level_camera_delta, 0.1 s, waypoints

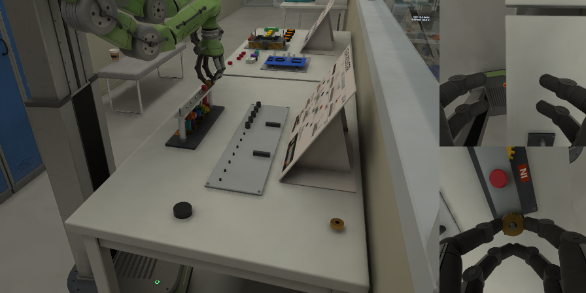R -41 426 1262, 0 100 0, -85 0 52, 20, tips 18 -17 145, 18 18 145, -18 4 145, -18 -4 145. L -67 374 1574, 0 100 0, 95 0 -30, 59, tips 18 38 138, 18 -37 138, -18 -38 138, -18 38 138. Base. Camera 544, -1 49 87, 100 3 0

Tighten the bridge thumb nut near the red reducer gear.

R505499495500550500485t501539473i500445453m500451449r500549448 L500499500500500500501t500501500i500500500m500500500r500500500 B500500500
